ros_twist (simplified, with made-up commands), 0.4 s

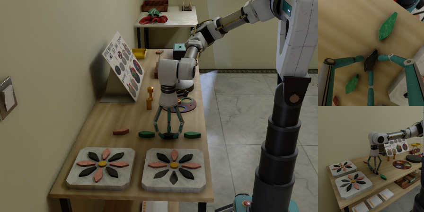R 459 -13 24, 0 0 -100, -6 100 0, 44, tips 0 -29 199, 25 14 199, -25 14 199. Camera 342 1148 784, 12 -87 -47, -99 -12 -2

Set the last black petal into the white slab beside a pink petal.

twist: {linear: {x: 0.000, y: 0.000, z: 0.000}, angular: {x: 0.00, y: 0.00, z: 0.00}}
gripper: {position: 0.038}
thumb: {thumb_x: 0.000, thumb_y: 0.013, thumb_z: 0.000}
index: {index_x: -0.010, index_y: -0.006, index_z: 0.000}
middle: {middle_x: 0.008, middle_y: -0.004, middle_z: 0.000}
